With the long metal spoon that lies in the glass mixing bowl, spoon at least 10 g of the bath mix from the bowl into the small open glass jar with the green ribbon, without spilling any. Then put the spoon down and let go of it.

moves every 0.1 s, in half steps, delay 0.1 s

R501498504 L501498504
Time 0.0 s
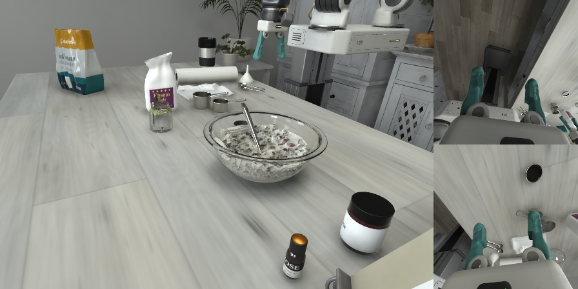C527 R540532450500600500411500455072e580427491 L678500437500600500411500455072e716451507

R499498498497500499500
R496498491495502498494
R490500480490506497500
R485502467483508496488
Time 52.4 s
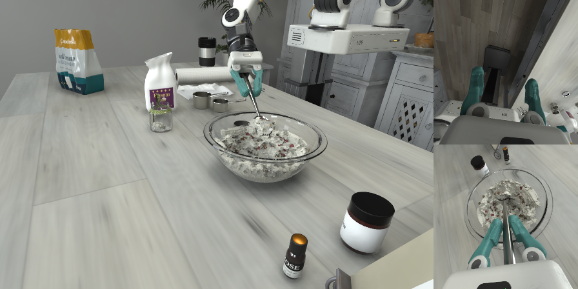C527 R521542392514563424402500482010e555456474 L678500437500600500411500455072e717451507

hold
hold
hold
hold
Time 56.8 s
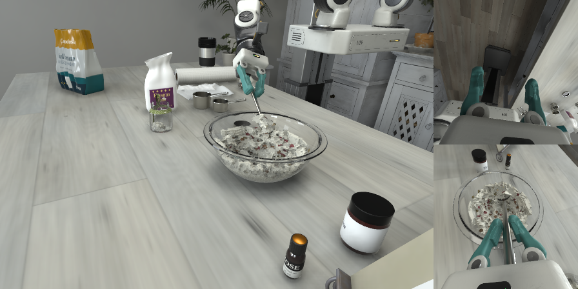C527 R522541393503559419411465471010e538466498 L678500437500600500411500455072e717451507

R506496504490488530500
R504496505492492527500
R504496505493494520500
R504496505496496512500
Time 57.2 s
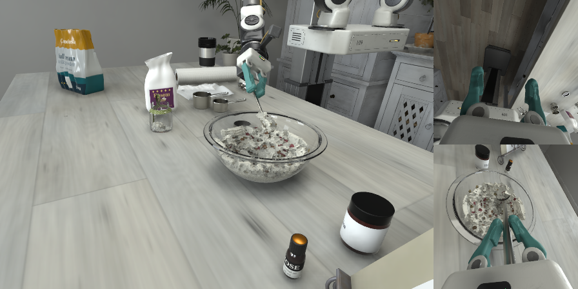C527 R523541393497554416424444467010e536473504 L678500437500600500411500455072e717451506

R501496504498498501500
R501496502501502491500
R499498503503506481500
R499498503505508474500
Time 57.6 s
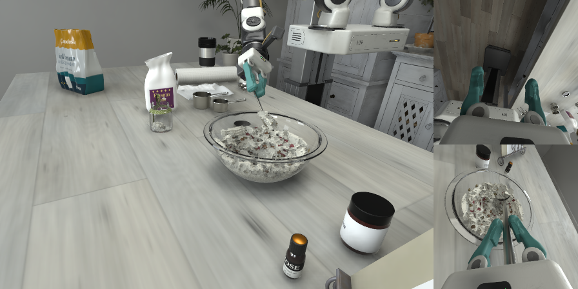C527 R524541394497552415426442467010e535474505 L678500437500600500411500455072e717451506

R501496502505510470500
R501496502506512467500
R501496502507512465500
R499496503507512465500
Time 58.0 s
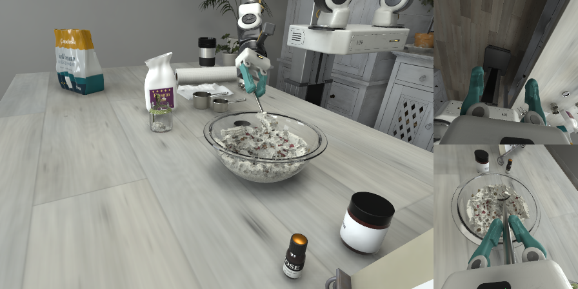C527 R523541393502556417413460471010e537469501 L678500437500600500411500455072e717451506

R499496503505512465500
R499496503505512465500
R499496503505510470500
R499496503505508474500
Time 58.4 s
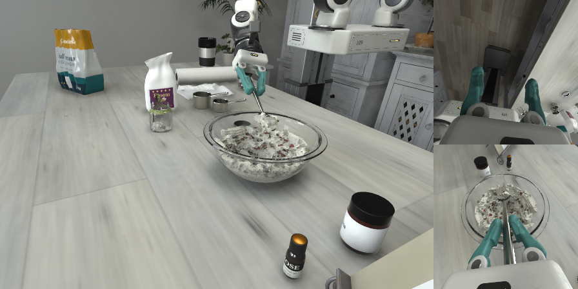C527 R523541393510559420404485477010e539465496 L678500437500600500411500455072e717451507

R501496504501506482500e507494484
R501498504500504489500
R501498504500502496500
hold
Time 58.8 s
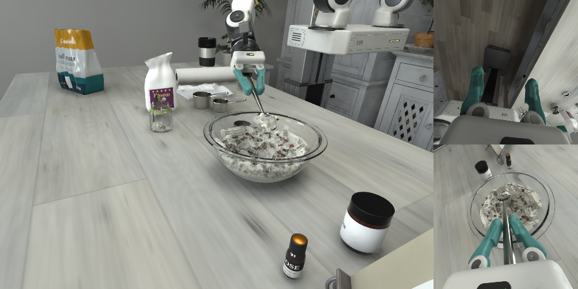C527 R523541393514559420402499482010e541464493 L678500437500600500411500455072e717451507

hold
hold
hold
hold
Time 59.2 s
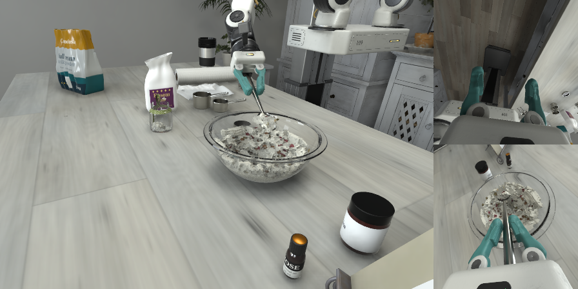C527 R523541393514559420402500482010e541463493 L678500437500600500411500455072e717451507

hold
hold
hold
hold
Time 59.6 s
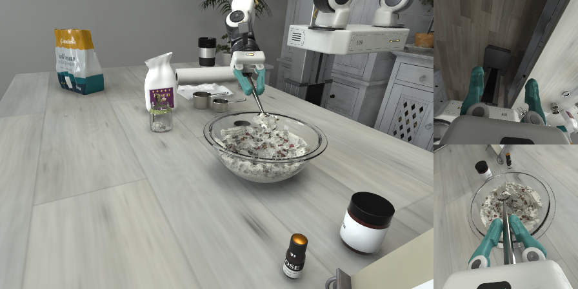C527 R523541393514559420402500482010e541463493 L678500437500600500411500455072e717451507

hold
hold
hold
hold
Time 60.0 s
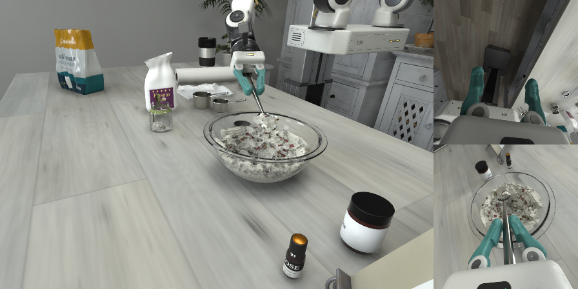C527 R523541393514559420402500482010e541463493 L678500437500600500411500455072e717451507

hold
hold
hold
hold
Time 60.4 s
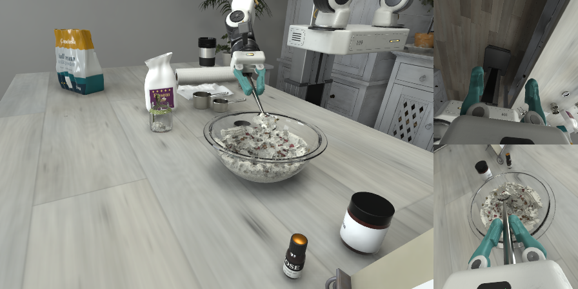C527 R523541393514559420402500482010e541463493 L678500437500600500411500455072e717451507

hold
hold
hold
hold
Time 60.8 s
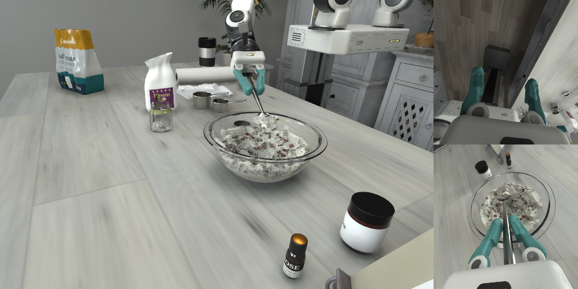C527 R523541393514559420402500482010e541463493 L678500437500600500411500455072e717451507

hold
hold
hold
hold
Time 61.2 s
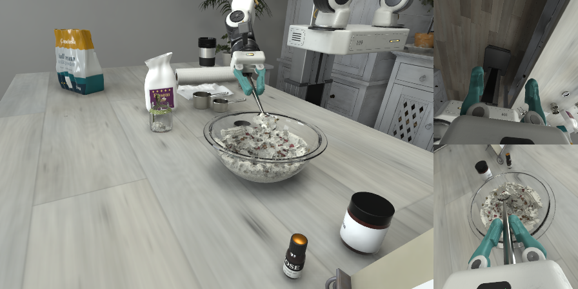C527 R523541393514559420402500482010e541463493 L678500437500600500411500455072e717451507

hold
hold
hold
hold
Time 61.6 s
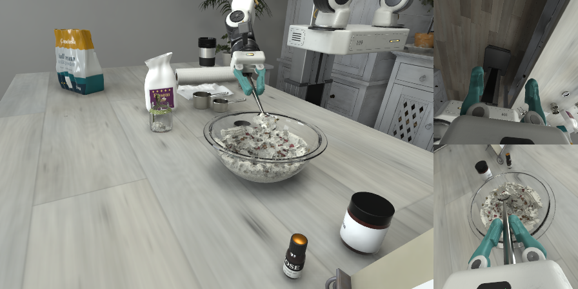C527 R523541393514559420402500482010e541463493 L678500437500600500411500455072e717451507

hold
hold
hold
hold
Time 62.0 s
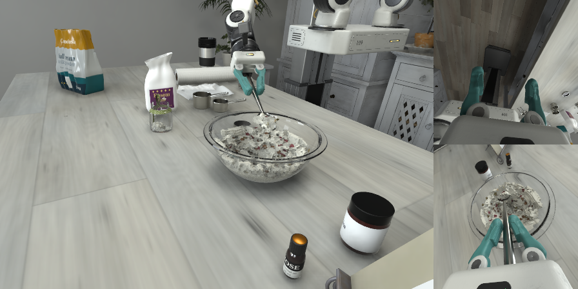C527 R523541393514559420402500482010e541463493 L678500437500600500411500455072e717451507

hold
hold
R496496506503496501500
R491496510507492501500
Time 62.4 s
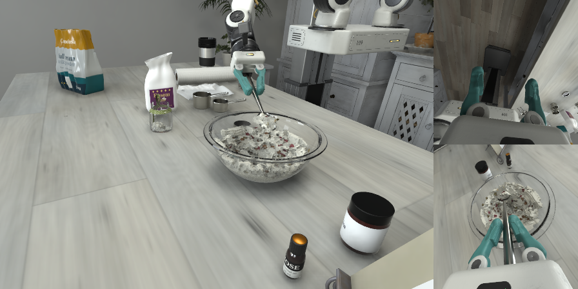C527 R523541393514559420402500482010e541463493 L678500437500600500411500455072e717451507

R484496515512488504500
R480498519517482506500
R476498521523476508500
R473500519525474507500
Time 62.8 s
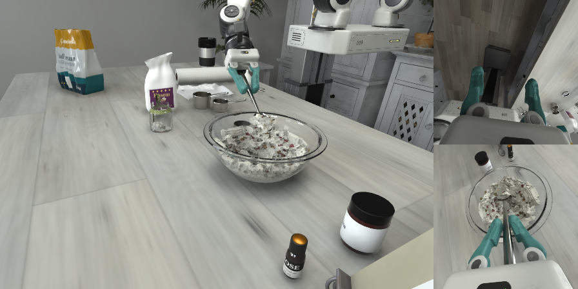C527 R520541396520566427404499473010e544461488 L678500437500600500411500455072e717451507

R477508512523474508500
R481518501518476508500
R488526492513480506500
R496530484508484503500
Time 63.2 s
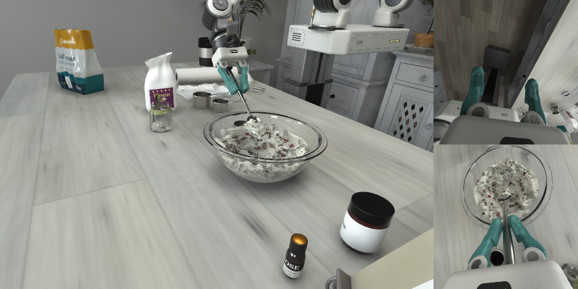C527 R515543397528577443410500456010e546465479 L678500437500600500411500455072e717451507

R505532481503490503500
R509528479498494501500
R513524478496498500500
R515522479495500498500
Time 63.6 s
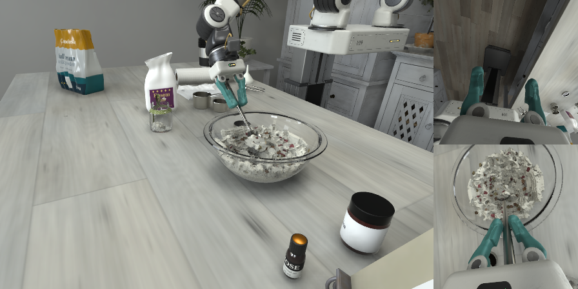C527 R515550393532580449415500448010e547475473 L678500437500600500411500455072e717451507

R515520479495500498500
R518520480494500496500
R516518481492500497500
R513514484490502496500
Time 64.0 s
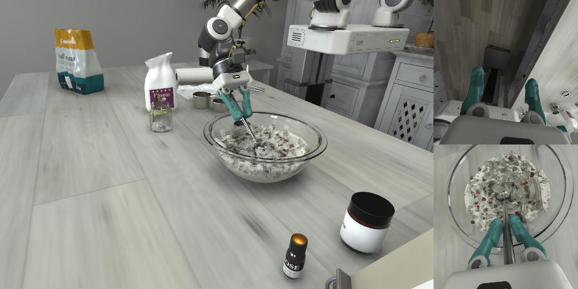C527 R518555388534577446415500447010e548482471 L678500437500600500411500455072e717451507

R512508487489500494500
R511504489489500494500
R511500489489500494500
R509496490489500494500
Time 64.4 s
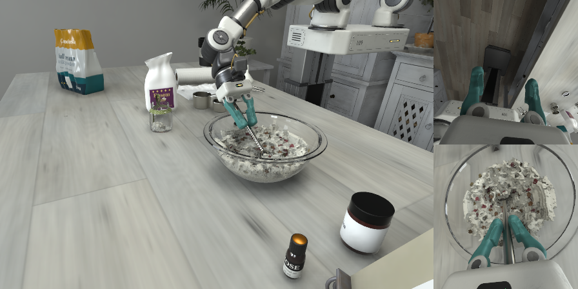C527 R520557384536572441415500448010e548487470 L678500437500600500411500455072e717451507

R509490490489500494500
R508488493489500494500
R507486495491500495500
R507482495491500495500
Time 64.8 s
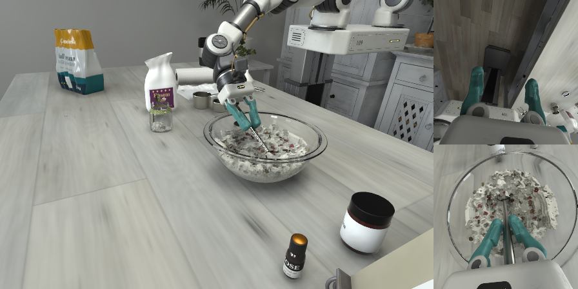C527 R521557382539566436415500448010e547490470 L678500437500600500411500455072e717451507

R506478498491500495500
R504476500491500495500
R499472509
R494468517497500497500
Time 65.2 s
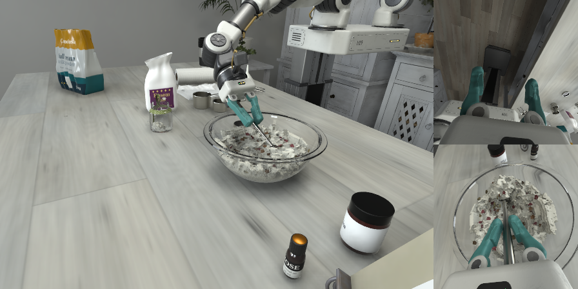C527 R522553380542561432415500448010e547489471 L678500437500600500411500455072e717451507

R489462526
R483458533497500499500e481474533
R484460535e478480537
R483466533e484486535
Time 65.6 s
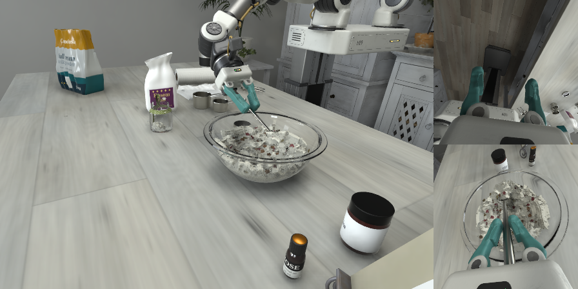C527 R520546385542559431415500448010e544483476 L678500437500600500411500455072e717451507

R488474524e488494524
R493484516e492502516
R497492510
hold
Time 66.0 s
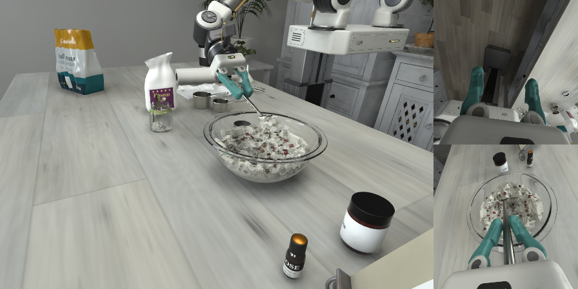C527 R517541389542559431415500448010e541480483 L678500437500600500411500455072e717451507

hold
hold
hold
hold
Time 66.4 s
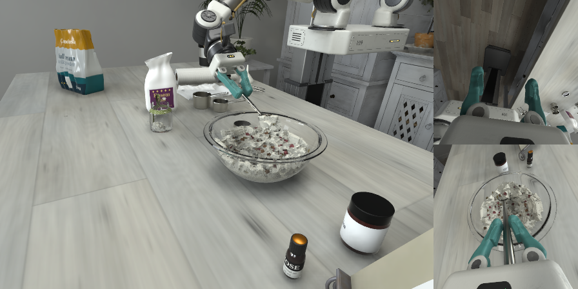C527 R517541390542559431415500448010e540480483 L678500437500600500411500455072e717451507

hold
hold
hold
hold
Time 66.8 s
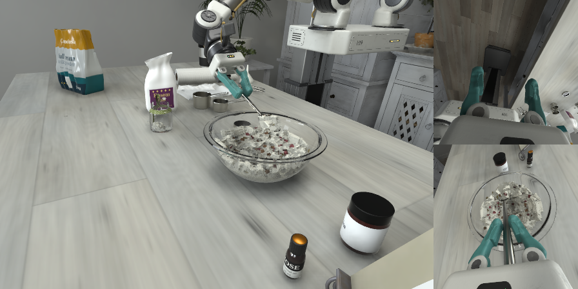C527 R517541390542559431415500448010e540480483 L678500437500600500411500455072e717451507

hold
hold
hold
hold
